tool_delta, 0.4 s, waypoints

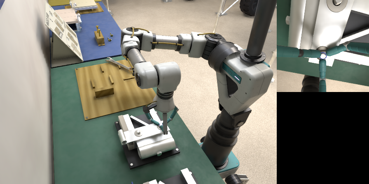R 97 673 518, 1 100 0, -5 0 100, 12, tips 0 -11 163, 12 7 167, -12 6 166. Base. Camera 730, 0 66 75, 100 0 0

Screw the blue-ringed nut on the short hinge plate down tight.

R499500500500500531504t500519487i473483478m527486480 B500500500
